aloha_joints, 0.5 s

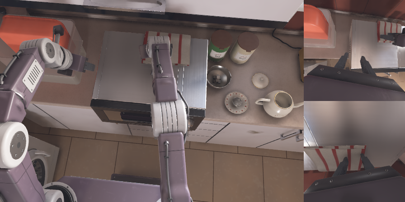R joints -11 59 51 4 43 -7, 682 -54 1210, 43 12 -89, -28 96 0, 47. L joints 2 22 92 12 47 -20, 539 172 1324, 34 -14 -93, -19 -98 8, 47. Torso joints 918. Camera 158 -109 2122, 32 4 -95, 10 -99 0
[0.042, 0.376, 1.600, 0.212, 0.824, -0.342, 0.43, -0.188, 1.035, 0.891, 0.061, 0.749, -0.131, 0.43, 0.918]

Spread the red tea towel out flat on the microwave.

[0.042, 0.377, 1.599, 0.212, 0.825, -0.341, 0.43, -0.191, 1.047, 0.899, 0.053, 0.729, -0.114, 0.43, 0.918]
